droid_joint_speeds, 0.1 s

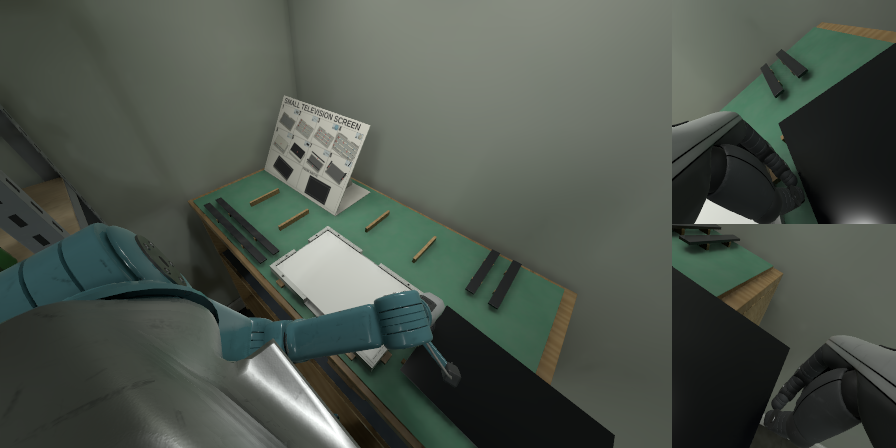R joints 54 71 -88 125 14 -47 93, 409 -256 1, 3 23 -97, 100 -8 1, 0, tips 15 39 123, 16 56 124, 7 44 74. L joints 15 12 -40 124 -11 -94 44, 411 88 33, 3 -4 -100, -100 -7 -2, 0, tips 16 -38 123, 17 -54 124, 6 -43 73. Torso joints 314. Base. Head 45 43. Camera 124 58 555, 52 51 -69, 71 -71 0

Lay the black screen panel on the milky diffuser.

[-0.02, -0.09, 0.00, 0.03, -0.05, -0.12, 0.05, 1.00, -0.006, -0.036, 0.009, 0.001, 0.026, 0.012, 0.000, -0.001, 0.035, 0.07, -0.04, -0.09, -0.06, -0.03, -0.02, 0.07, 1.00, -0.023, 0.141, 0.049, -0.031, -0.153, 0.046, 0.000, 0.001, 0.047, -0.002, 0.000, 0.000, 0.00, 0.00, 0.00]
